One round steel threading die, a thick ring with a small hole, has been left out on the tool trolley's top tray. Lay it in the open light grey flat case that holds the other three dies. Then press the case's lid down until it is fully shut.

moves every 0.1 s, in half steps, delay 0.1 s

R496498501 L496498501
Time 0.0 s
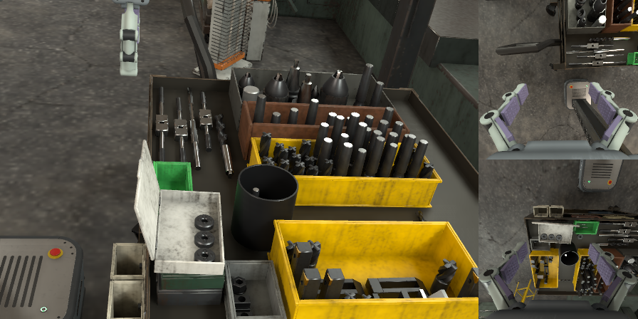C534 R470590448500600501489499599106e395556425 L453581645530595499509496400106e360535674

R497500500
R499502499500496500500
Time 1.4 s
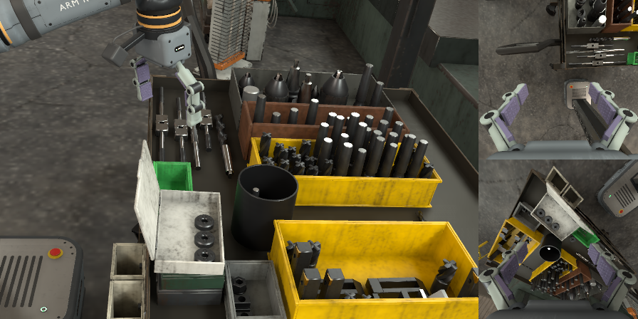C534 R488614446515599503421510560106e405586431 L453581645530595499509496400106e359534674

R558600532481408485500
R556602541480406486500
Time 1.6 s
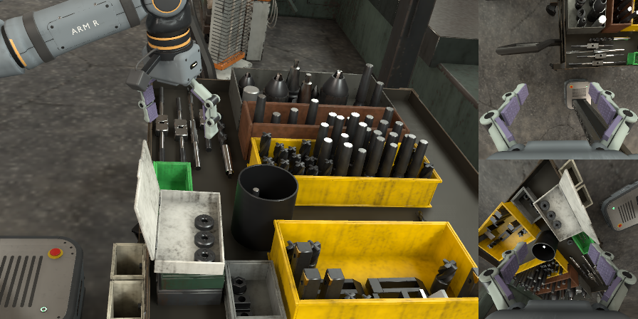C534 R493622448518598503409516538106e407595435 L453581645530595499509496400106e359534673

R552602550478404487500
R548602559475404490500
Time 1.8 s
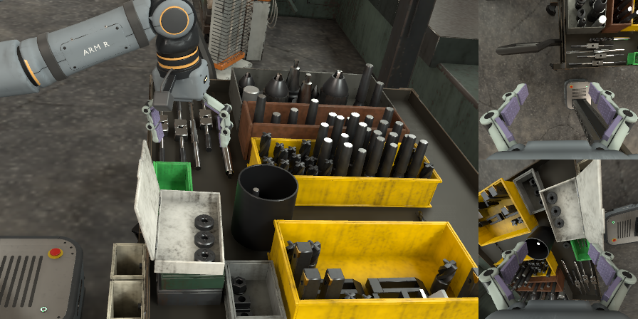C534 R498631452521598503403521512106e410603441 L453581645530595499509496400106e359534674

R543598569474404491500
R538594579472406493500
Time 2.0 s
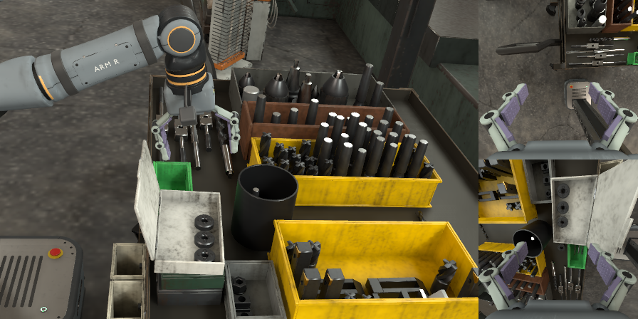C534 R502639457523597502404523484106e412611448 L453581645530595499509496400106e359534674

R532588584472408496500
R526580589473410497500
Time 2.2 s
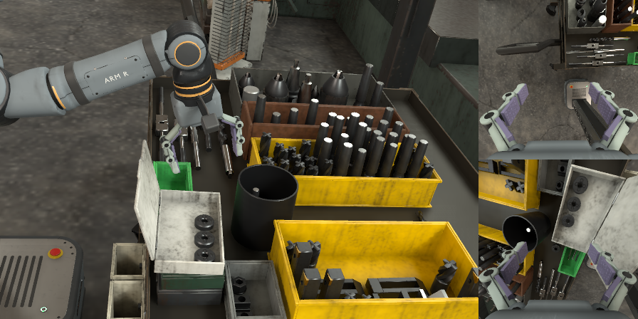C534 R505647464524597501412522458106e414618456 L453581645530595499509496400106e359534673

R522572590475414499500
R516564590476418500500 L497500500
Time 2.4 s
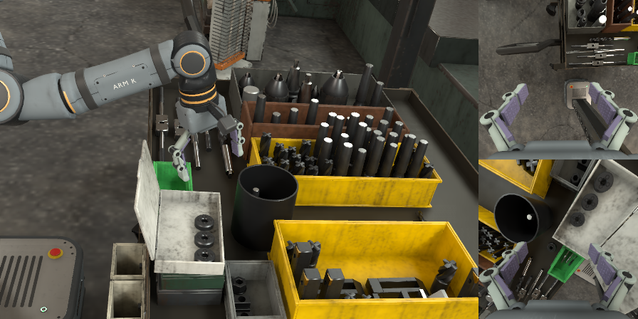C534 R507653471524597500425518436106e416623465 L453581645530595499509496400106e359534673

R512554589476422500500
R508546584477428502500
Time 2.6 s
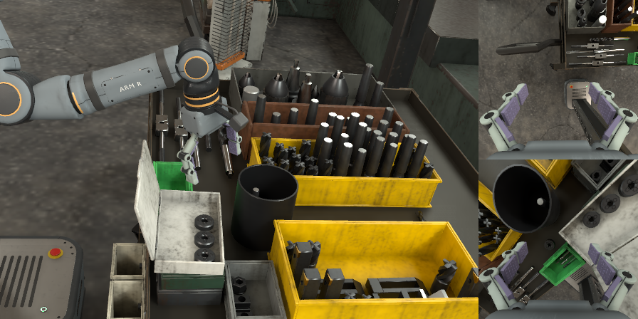C534 R508658478524597499441513420106e417626473 L453581645530595499509496400106e359534673

R505536578480436502500
R503528570483444502500
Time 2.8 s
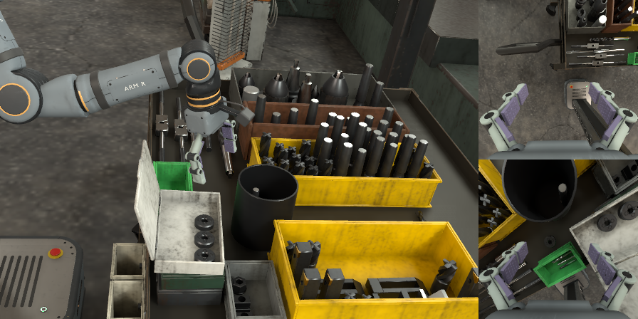C534 R509662485524597498458508410106e417628480 L453582645530595499509496400106e359534673

R499522559486454502500
R500516548490462501500
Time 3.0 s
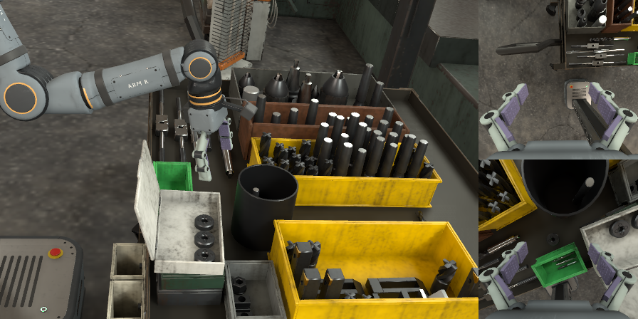C534 R509664490523597497471504404106e417630485 L453582645530595499509496400106e359534673

R499512535493472501500
R499506523496482501500
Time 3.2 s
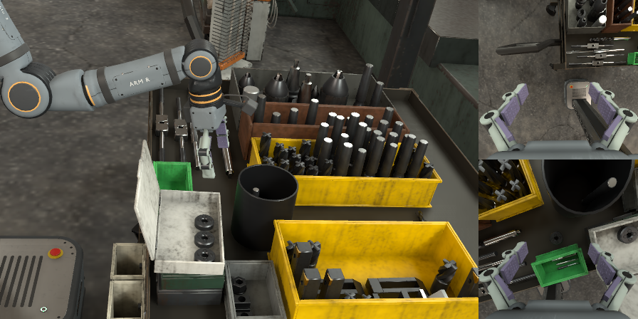C534 R509665493524597496480501402106e417630488 L453582645530595499509496400106e359534673

hold
hold
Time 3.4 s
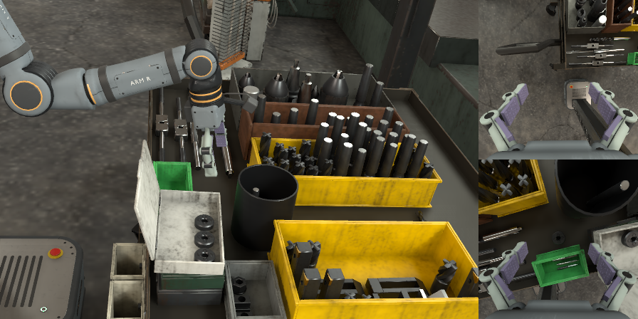C534 R509665495523597496484500401106e417630490 L453582645530595499509496400106e359534673

hold
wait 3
R496498496
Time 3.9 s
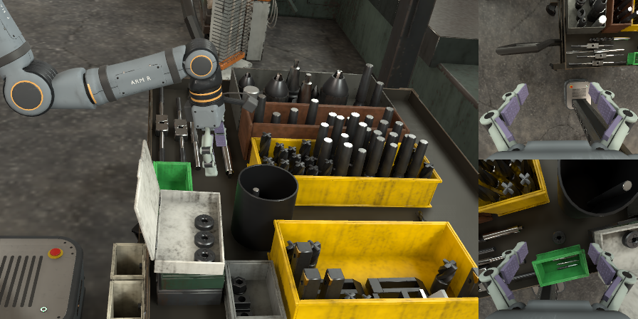C534 R509665495523597496484500401106e417630490 L453582645530595499509496400106e359534673

hold
hold
hold
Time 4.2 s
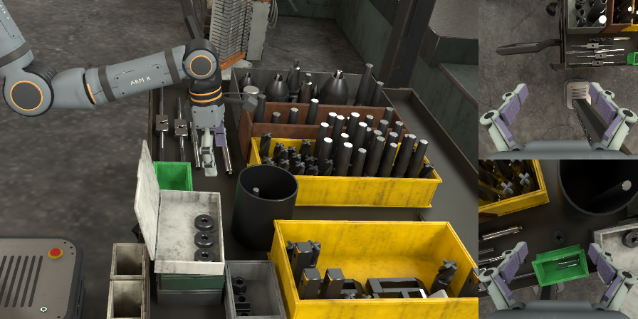C534 R509665495523597496484500401106e417631490 L453582645530595499509496400106e359534673

hold
R496508498500500500460
R496522498500500500460
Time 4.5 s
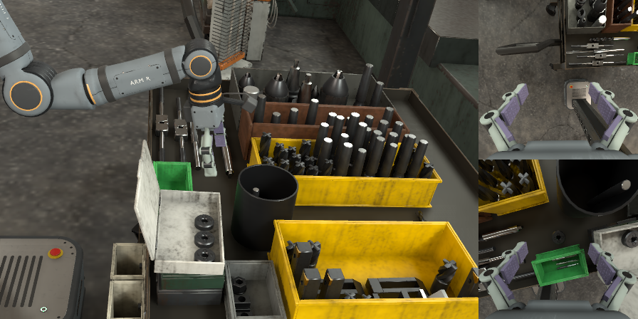C534 R509665495523597496484500401106e417631490 L453582645530595499509496400106e359534673

R495548497500500500460
R495572494
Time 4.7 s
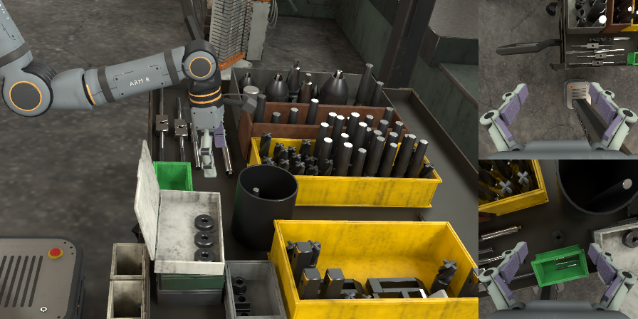C534 R509667495523597496484500401102e416631490 L453582645530595499509496400106e359534673

R495590494501500499465
R495598494
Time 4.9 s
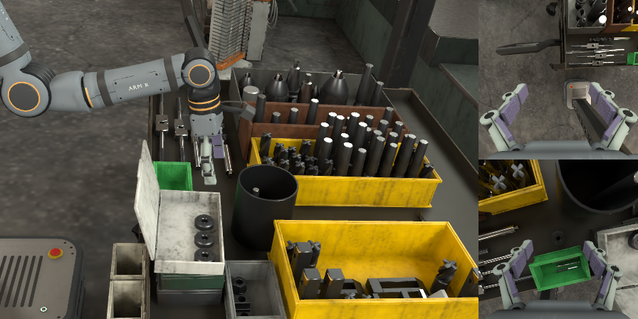C534 R509674494523597496484500401078e415632490 L453582645530595499509496400106e359534673

R495586497
R496568498499500499500
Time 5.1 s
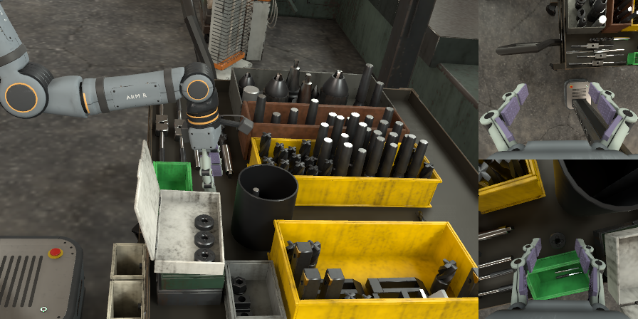C534 R508682494523597497484500401062e414632490 L453582645530595499509496400106e359534673

R497546500
R499532501
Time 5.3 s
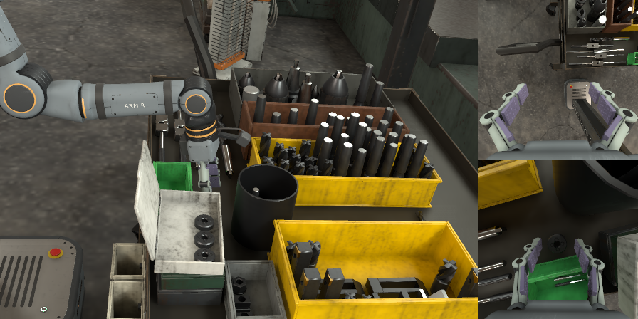C534 R508687494523597496484500401062e414632491 L453581645530595499509496400106e359534673

R497520500
R499512499
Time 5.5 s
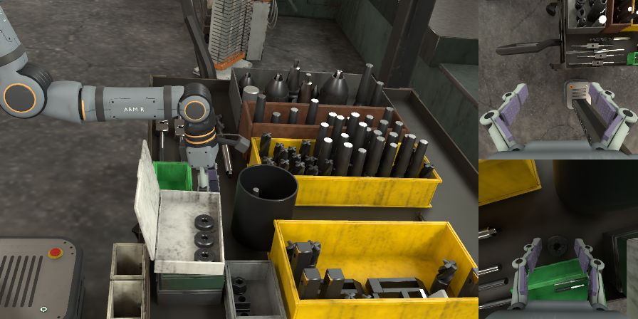C534 R508690494523597496484500401062e413633491 L453582645530595499509496400106e359534673

hold
hold
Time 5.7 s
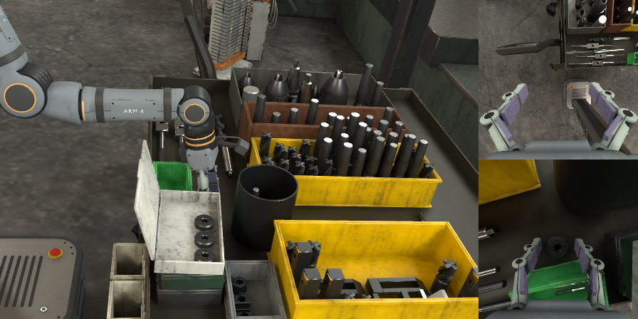C534 R508691494523597496484500401062e413633491 L453582645530595499509496400106e359534673

hold
R499498499501500499470
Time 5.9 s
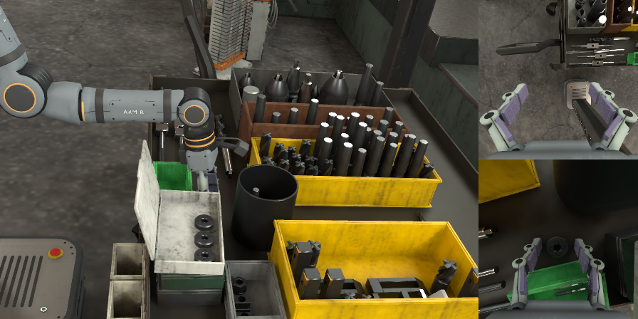C534 R508691494523597496484500401062e413633491 L453582645530595499509496400106e359534673

hold
hold
R497498500500500500500
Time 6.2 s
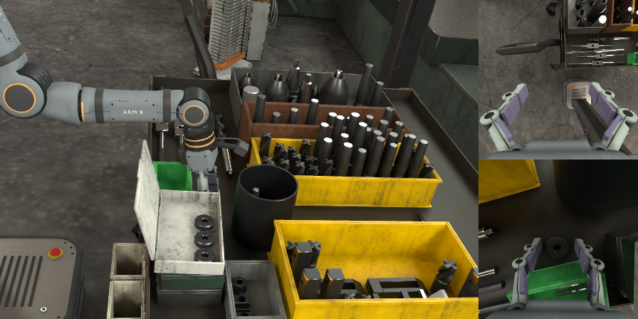C534 R508691494524597496484500401059e413633491 L453582645530595499509496400106e359534673

hold
hold
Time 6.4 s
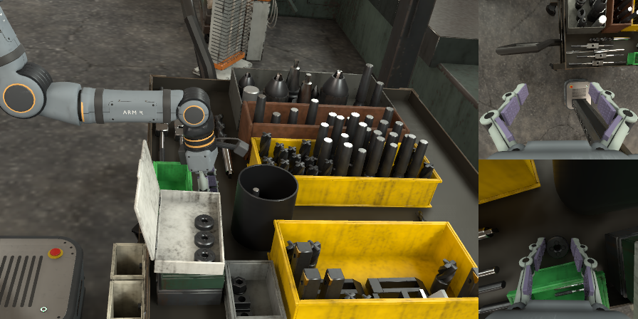C534 R508691494524597496484500401044e413633491 L453582645530595499509496400106e359534673

hold
hold
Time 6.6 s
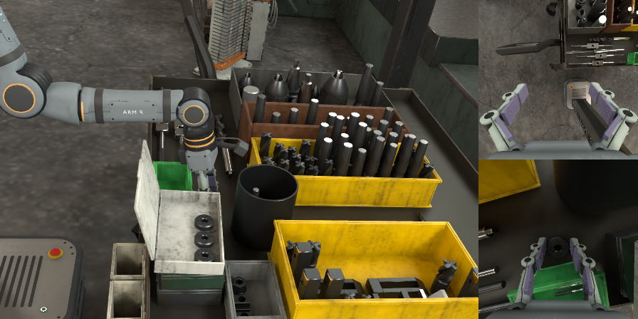C534 R508691494524597496484500401044e413633491 L453582645530595499509496400106e359534673

R499486499500502500500
R499468496500508500500
R497432494500516500500
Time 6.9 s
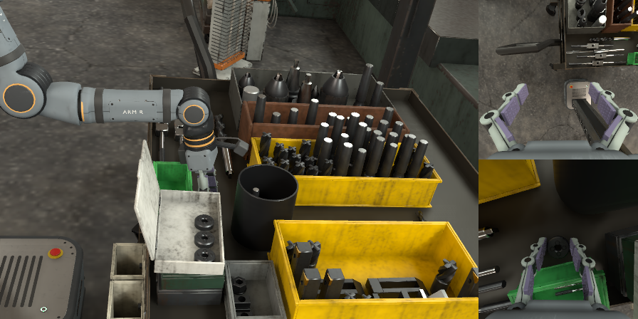C534 R508690494523597496483500401044e413633491 L453582645530595499509496400106e359534673

R496402490500524500500
R492376485500532500500
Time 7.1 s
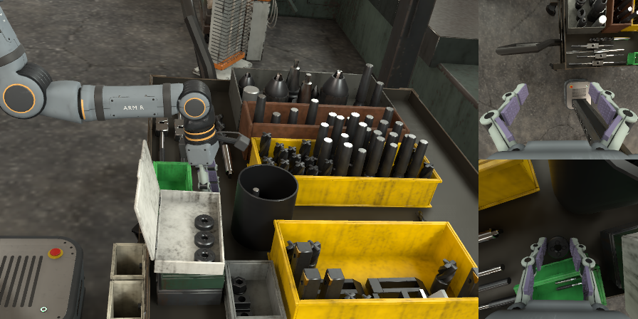C534 R508683493523597495477500403044e413633490 L453582645530595499509496400106e359534673

R491366478500538500500
R488376468500546500500
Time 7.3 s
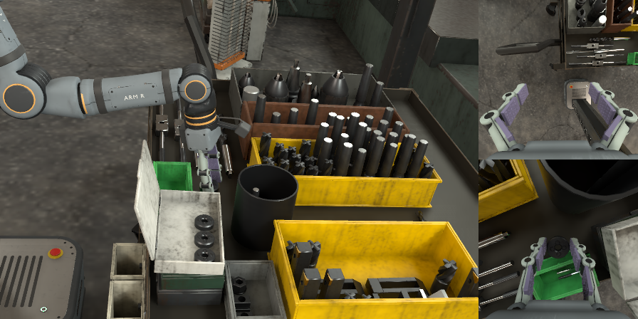C534 R507673492523597492468500405044e414632489 L453582645530595499509496400106e359534673

R485396457500550500500
R480424445501552501500
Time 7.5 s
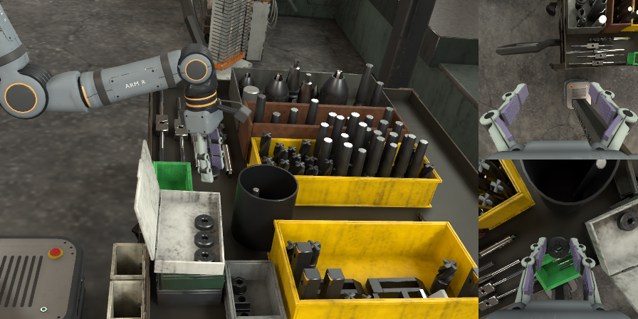C534 R506664489522597489456500410044e416631487 L453582645530595499509496400106e359534673

R478446436501552501500
R476466431500552500500
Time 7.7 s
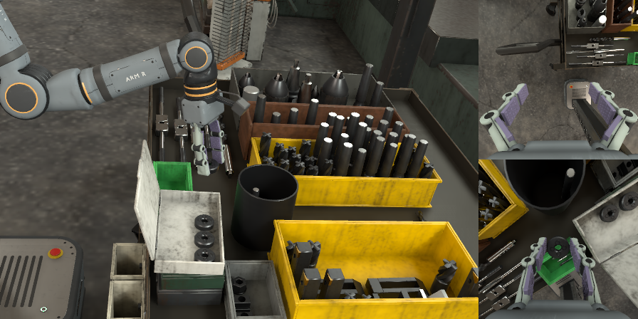C534 R505659485520597487443500418044e417630484 L453582645530595499509496400106e359534673

R474482426500552500500
R472492423499554501500
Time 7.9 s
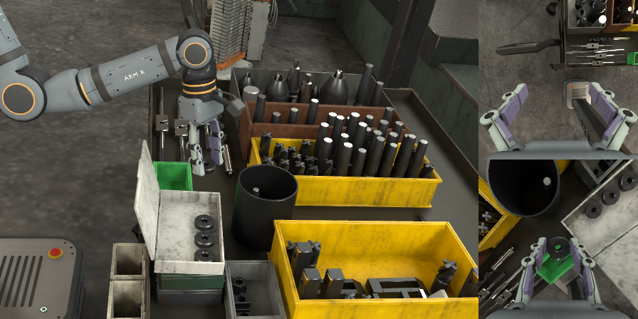C534 R503657479518597484432501427044e416629480 L453582645530595499509496400106e359534673

R472498423500552500500
R472504426499550501500
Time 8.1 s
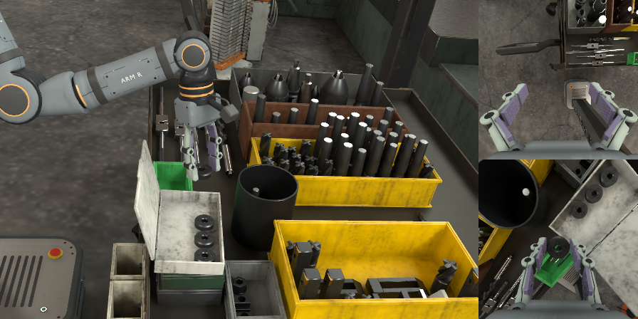C534 R501657473515597482422500438044e416628475 L453581645530595499509496400106e359534673

R475510433500544500500
R480514451500534500500
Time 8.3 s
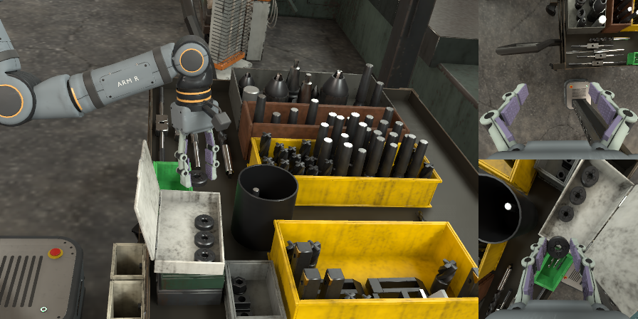C534 R499658467512597480414500449044e415627471 L453581645530595499509496400106e359534673

R486516467500522500500
R491514481500512500500
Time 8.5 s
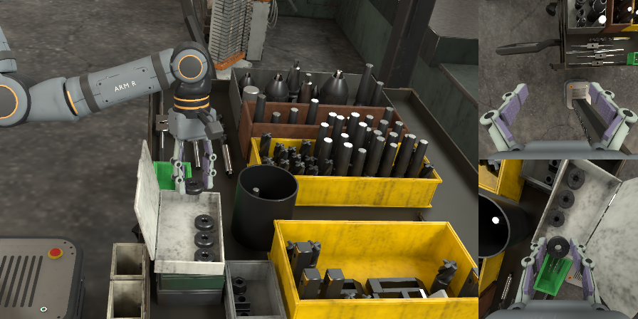C534 R498659464511597479410500456044e414626469 L453581645530595499509496400106e359534673

hold
R496504496
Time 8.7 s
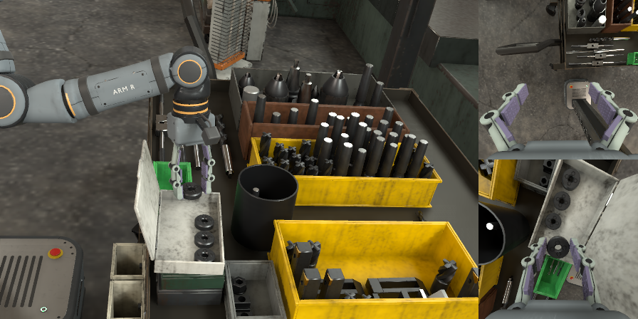C534 R498660463510597479409500458044e413626468 L453581645530595499509496400106e359534673

R497500500499502499500
hold
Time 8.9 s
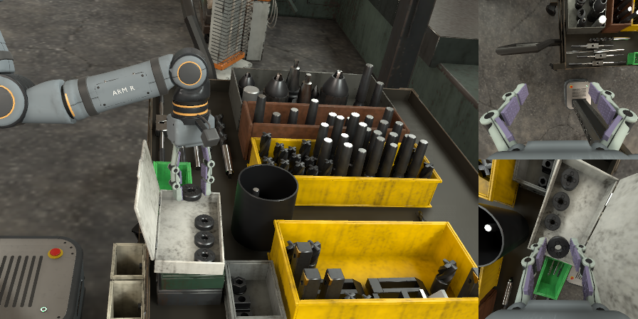C534 R497661462510597479409500458044e413626468 L453582645530595499509496400106e359534673

hold
R497498500500500500500
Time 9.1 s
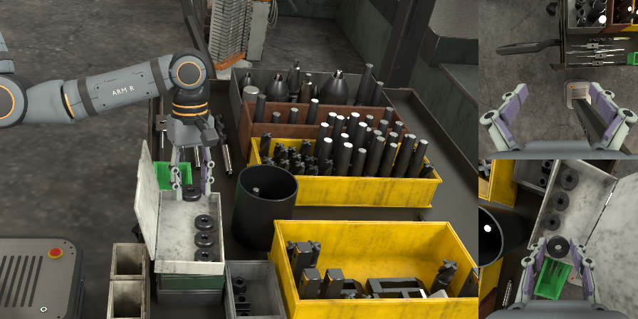C534 R497661463510597478409500459044e413626468 L453581645530595499509496400106e359534673

hold
R497504500
R497516500
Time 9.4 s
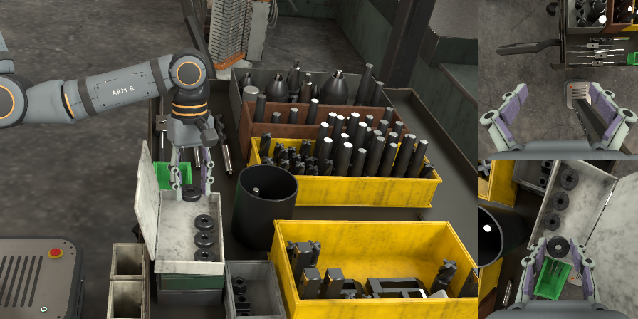C534 R497661463510597478409500459044e413626468 L453582645530595499509496400106e359534673

R497530500
R497542500
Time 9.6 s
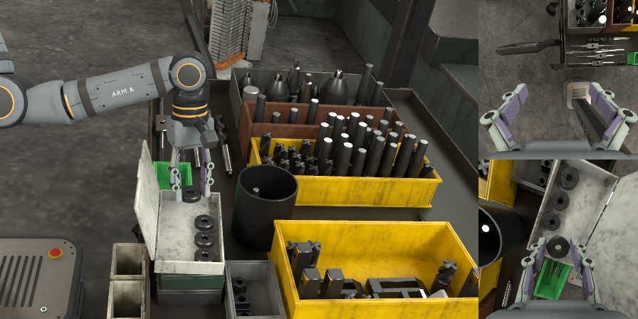C534 R497663463510597478409500459044e413627469 L453581645530595499509496400106e359534673

R497542500
R497538500
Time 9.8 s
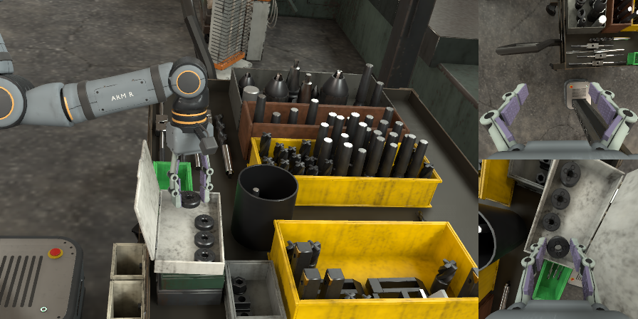C534 R497667463510597478409500459044e412627470 L453581645530595499509496400106e359534673

R497528500
R497518500
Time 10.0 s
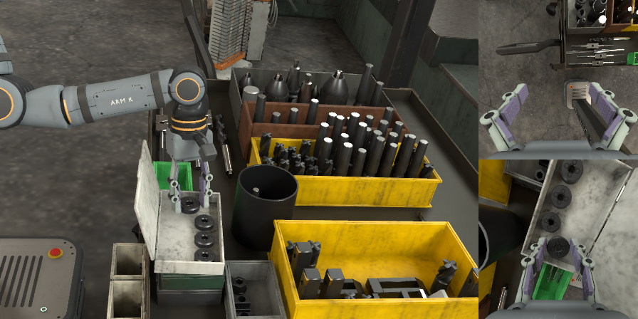C534 R497670463510597478409500459044e411628470 L453581645530595499509496400106e359534673

R497508500500500500510
hold
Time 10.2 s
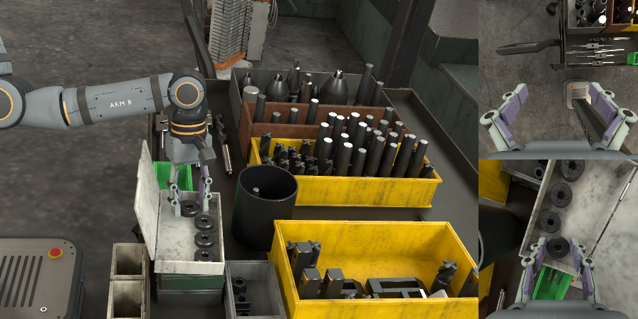C534 R497671463510597478409500459044e411628471 L453581645530595499509496400106e359534673

hold
hold
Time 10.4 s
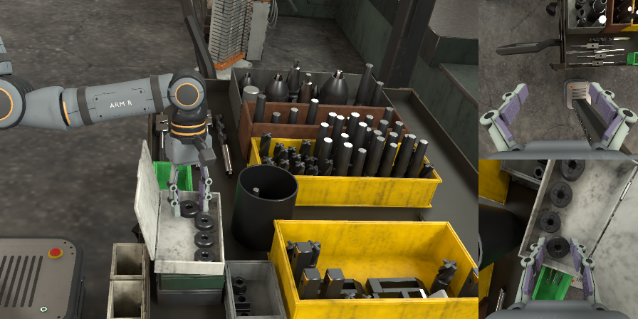C534 R497671463510597478409500459052e411628471 L453581645530595499509496400106e359534673

hold
hold
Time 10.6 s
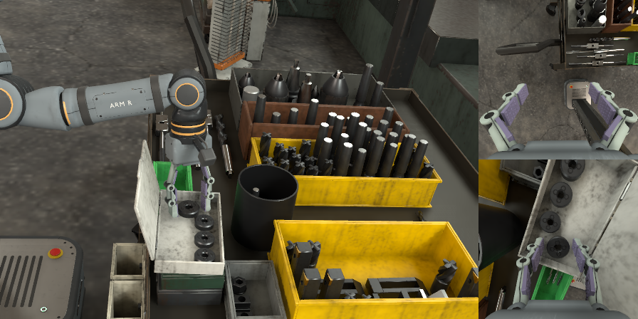C534 R497671463510597478409500459054e411628471 L453582645530595499509496400106e359534673

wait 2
R499486501
R497472505499498499500
R489448521493494495500
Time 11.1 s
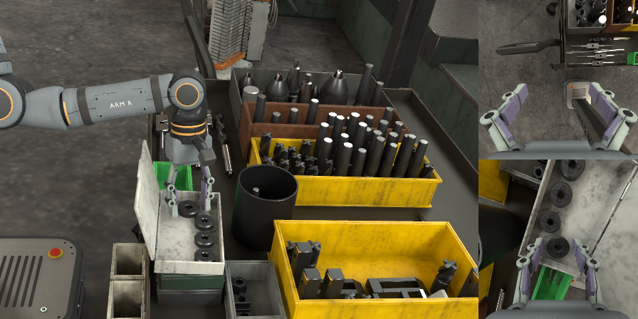C534 R497670463510597478409500459054e411628471 L453582645530595499509496400106e359534673

R475430541488490492500
R461420567481484488500
